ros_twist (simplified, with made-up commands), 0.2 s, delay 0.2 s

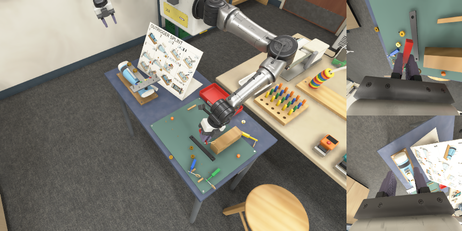R 389 -202 317, -18 6 -98, -93 31 19, 43. L 403 587 116, 32 -10 -94, -86 38 -33, 12. Base. Camera 817 871 927, -38 -46 -80, -77 64 -1

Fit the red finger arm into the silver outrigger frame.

right_twist: {linear: {x: 0.013, y: 0.230, z: -0.031}, angular: {x: 0.11, y: 0.24, z: -0.47}}
right_gripper: {position: 0.024}
left_twist: {linear: {x: 0.013, y: -0.226, z: 0.048}, angular: {x: -0.19, y: -0.31, z: -0.38}}
left_gripper: {position: 0.000}
cmd_vel: {linear: {x: 0.000, y: 0.000}, angular: {z: 0.00}}
